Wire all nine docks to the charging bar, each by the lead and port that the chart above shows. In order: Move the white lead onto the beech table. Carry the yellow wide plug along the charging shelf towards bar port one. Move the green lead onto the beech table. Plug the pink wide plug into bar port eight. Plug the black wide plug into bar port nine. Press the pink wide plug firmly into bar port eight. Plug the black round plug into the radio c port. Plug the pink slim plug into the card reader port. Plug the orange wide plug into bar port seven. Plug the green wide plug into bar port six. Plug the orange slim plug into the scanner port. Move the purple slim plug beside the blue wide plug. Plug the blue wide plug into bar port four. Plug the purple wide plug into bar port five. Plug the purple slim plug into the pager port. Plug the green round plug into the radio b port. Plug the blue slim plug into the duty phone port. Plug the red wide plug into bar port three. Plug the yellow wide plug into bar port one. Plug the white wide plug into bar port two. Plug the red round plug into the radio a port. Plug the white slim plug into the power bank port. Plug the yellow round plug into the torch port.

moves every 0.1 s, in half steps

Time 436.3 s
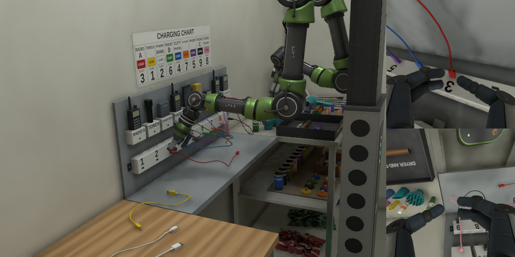C515 R596601745480597511451500413021t500481630i512519630m488518630e656568663 L475624641476582552439529426020t500519629i512482630m488481631e578572589

hold
hold
L507496486
L512494471498498500500
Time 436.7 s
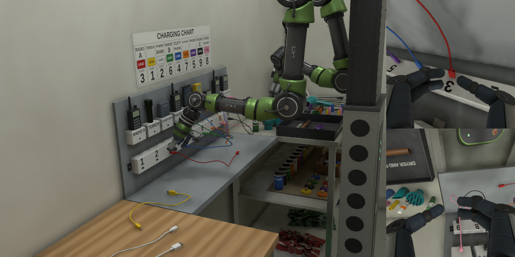C515 R596601745480597511451500413021t500481630i512519630m488518630e656568663 L475624640476582552439529426020t500519629i512482630m488481631e578572589

L518496447493496497500
L519500426485494495500
L515510405472490492500
L509524388461486490500
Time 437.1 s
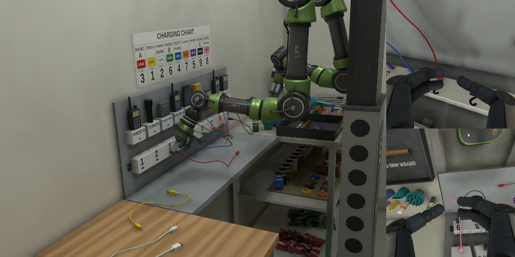C515 R596601745480597511451500413021t500481630i512519630m488518630e656568663 L478625627476588542443522421020t500519629i512482630m488481631e582573588

L498538384456482487500
L490550384454482487500
L480564394461484488500
L476574405467488491500
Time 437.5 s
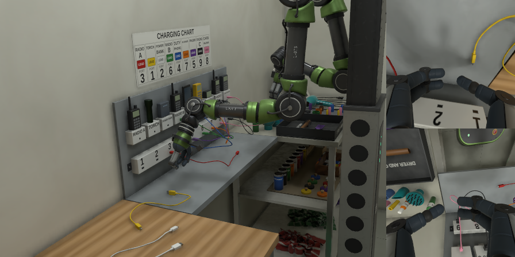C515 R596601745480597511451500413021t500481630i512519630m488518630e656568663 L476634607480597517452506412020t500519629i512482630m488481631e579573588

L472574426
L476568446
L480554465
L488540480
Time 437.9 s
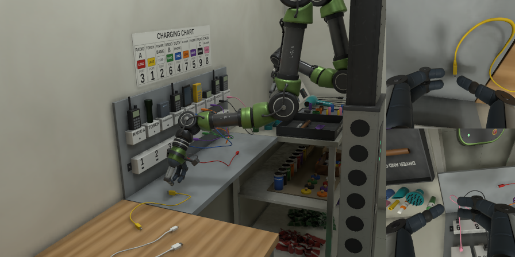C515 R596601745480597511451500413021t500481630i512519630m488518630e656568663 L472645598482598511454502411020t500519629i512482630m488481631e573572590

L494522491
hold
L500500498
hold
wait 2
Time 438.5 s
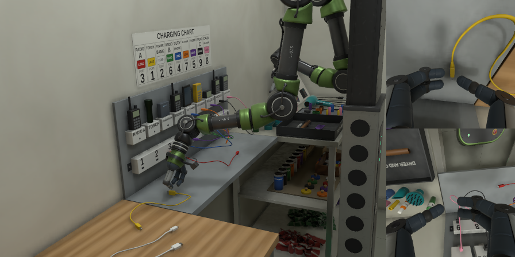C515 R596601745480597511451500413021t500481630i512519630m488518630e656568663 L471648597482598511454501411020t500519629i512482630m488481631e571572590

L498504500495494495500
L494510499491486488500
L490516500490480484500
L490518500490480482500
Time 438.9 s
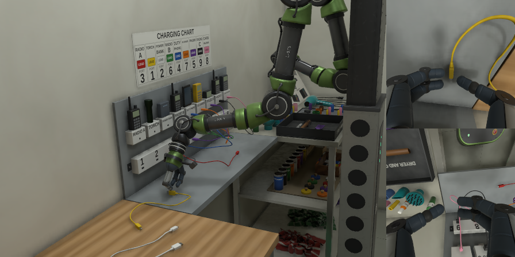C515 R596601745480597511451500413021t500481630i512519630m488518630e656568663 L470649597486599506460500408020t500519629i512482630m488481631e566571591

L494520499493486487500
L498522498
L501518496
L500512492
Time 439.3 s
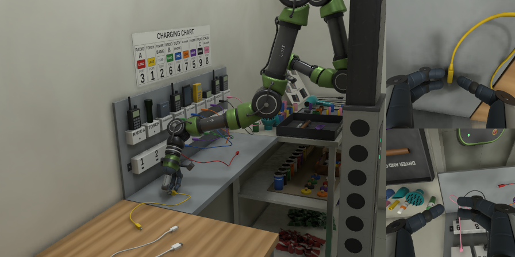C515 R596601745480597511451500413021t500481630i512519630m488518630e656568663 L469653597492600503466500406020t500519629i512482630m488481631e559570593

L500504490
L498500488
L498496488
L498494488
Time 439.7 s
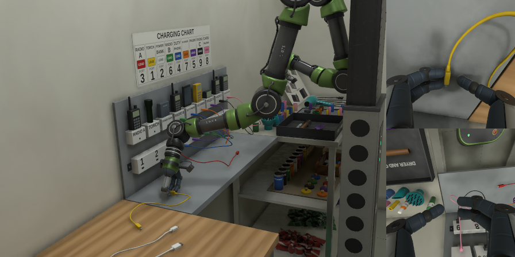C515 R596601745480597511451500413021t500481630i512519630m488518630e656568663 L469654595492600503466500406020t500519629i512482630m488481631e559570593

L498490488
L500488490
L505484493504508507500
L510484498507516515500
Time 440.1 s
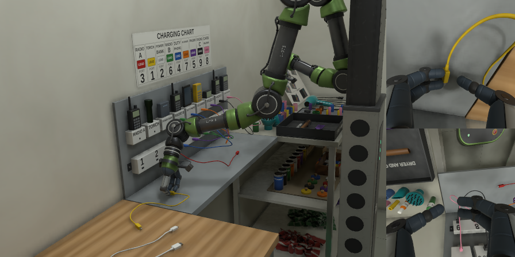C515 R596601745480597511451500413021t500481630i512519630m488518630e656568663 L468652593491600503465500406020t500519629i512482630m488481631e560570592

L514484499510522518500
L513486501510520516500
L508490500506514511500
hold
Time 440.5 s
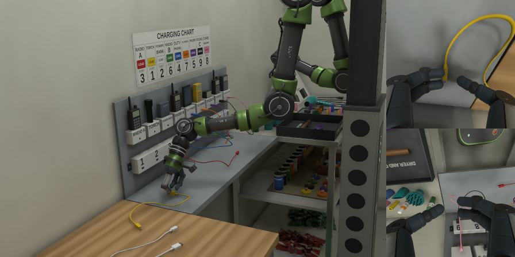C515 R596601745480597511451500413021t500481630i512519630m488518630e656568663 L470650594483598510454501411020t500519629i512482630m488481631e569572590

hold
hold
hold
L503500505494500491500
